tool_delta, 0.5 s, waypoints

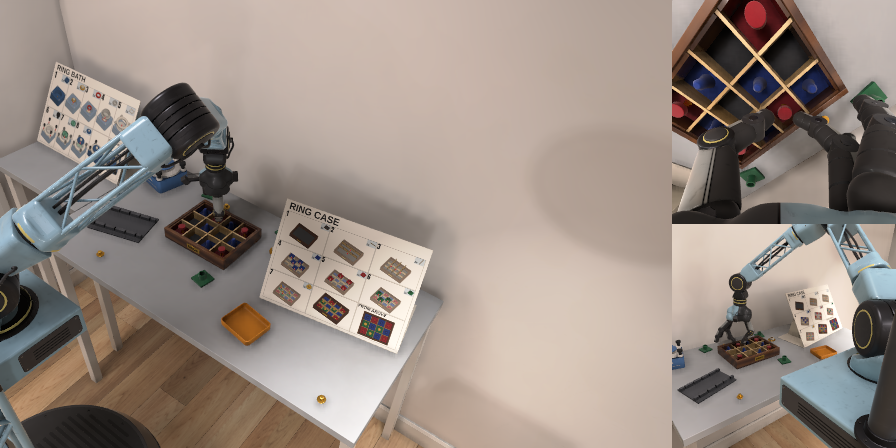R -259 1121 1312, -1 100 7, -24 -7 97, 25, tips 0 -25 176, 30 97 174, 0 23 178, -30 98 175. Camera 1987, 7 65 75, 99 -11 0

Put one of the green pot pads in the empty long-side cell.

R500503468500500500501t500500500i500526484m500500500r500525484
